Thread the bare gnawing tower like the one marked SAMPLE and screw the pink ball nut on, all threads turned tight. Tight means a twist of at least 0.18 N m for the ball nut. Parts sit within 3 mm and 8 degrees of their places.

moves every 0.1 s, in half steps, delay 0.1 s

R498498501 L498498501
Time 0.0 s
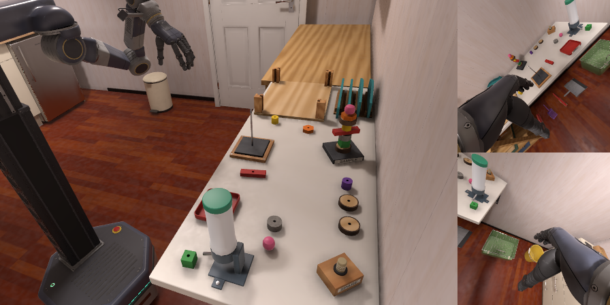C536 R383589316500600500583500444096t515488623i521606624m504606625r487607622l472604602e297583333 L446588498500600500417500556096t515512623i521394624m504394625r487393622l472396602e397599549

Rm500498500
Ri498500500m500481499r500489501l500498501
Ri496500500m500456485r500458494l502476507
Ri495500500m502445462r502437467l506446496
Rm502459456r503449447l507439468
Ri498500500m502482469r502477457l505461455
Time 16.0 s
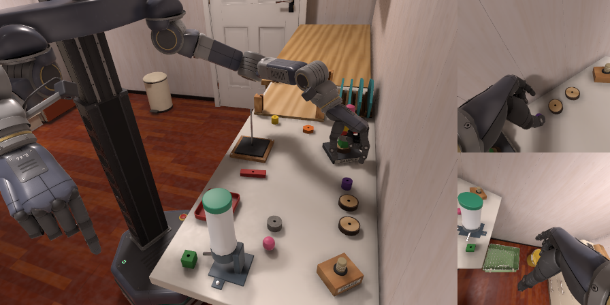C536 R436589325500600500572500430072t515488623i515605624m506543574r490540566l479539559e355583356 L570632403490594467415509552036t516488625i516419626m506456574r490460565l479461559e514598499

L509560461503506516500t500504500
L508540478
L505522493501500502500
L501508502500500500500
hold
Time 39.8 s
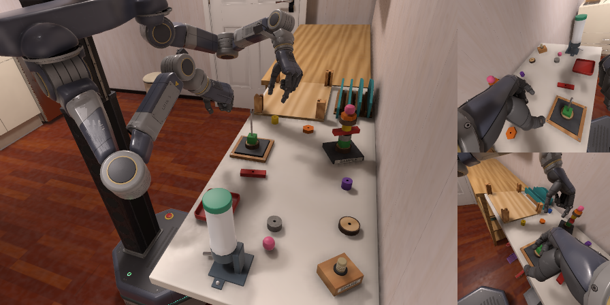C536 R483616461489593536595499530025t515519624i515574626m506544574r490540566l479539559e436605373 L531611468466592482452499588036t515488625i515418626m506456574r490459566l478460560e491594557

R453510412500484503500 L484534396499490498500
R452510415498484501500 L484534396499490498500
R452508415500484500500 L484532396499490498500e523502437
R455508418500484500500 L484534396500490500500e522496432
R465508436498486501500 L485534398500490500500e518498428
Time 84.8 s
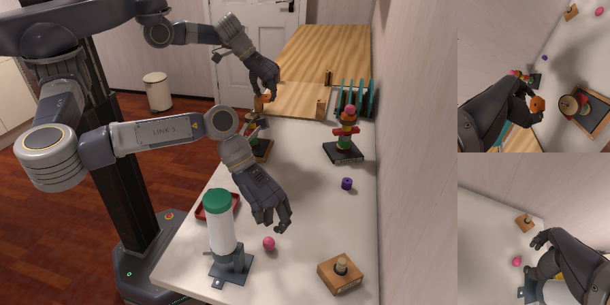C536 R512631361500600500570500428045t515517624i524577625m506577625r490541566l479539559e419575351 L520610467514598516426500567021t515479624i515431625m506455563r490457556l478459551e498584551

L475500489498508501500
L490500498
hold
hold
hold
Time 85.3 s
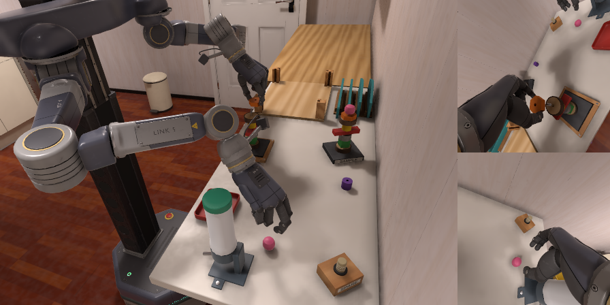C536 R512631361500600500570500428046t515516624i524577625m506577625r490541566l479539559e419575351 L513610464515598514431500572021t515479624i515431625m506455563r490457556l478459551e498584550

hold
L498498501
hold
R500498503
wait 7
L486502496
L475506489
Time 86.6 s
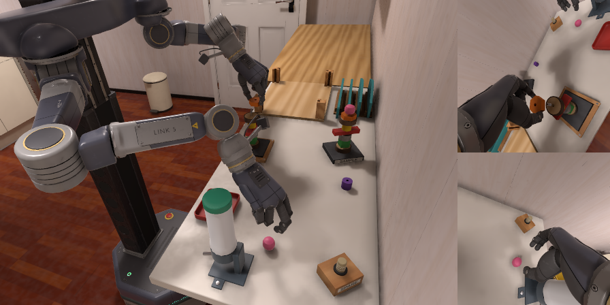C536 R512631361500600500570500428046t515516624i524577625m506577625r490541566l479539559e419575351 L513610464515598514431500572021t515479624i515431625m506455563r490457556l478459551e499584549

L478506490
R497500500 L486506496
L493508501
L497508503
L498508501
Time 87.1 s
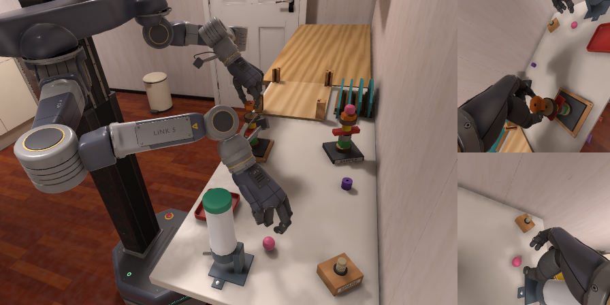C536 R512631361500600500570500428046t515516624i524577625m506577625r490541566l479539559e419575351 L509612462515598514431500572021t515479624i515431625m506455563r490457556l478459551e499585547

L498508501
R498498501
L498502501
L498500501
hold
